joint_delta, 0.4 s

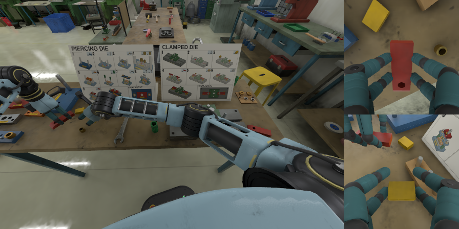R joints 64 -10 -72 67 -144 53 -64, 552 245 80, 50 58 -64, 76 -65 0, 33, tips 19 -25 131, 19 25 131, -19 27 131, -19 -27 131. L joints 76 46 -67 59 -105 96 -130, 583 385 64, 0 0 -100, -77 -63 0, 26, tips 19 21 130, 19 -21 131, -19 -21 131, -19 21 130. Torso joints 631. Base. Camera 127 -19 504, 59 -18 -79, -28 -96 0

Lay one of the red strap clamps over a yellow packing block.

R502501501504501503501501t500500500i500500500m500475492r500525491 L502501500503500504502485t500482494i500527488m500527488r500474489 B500500500
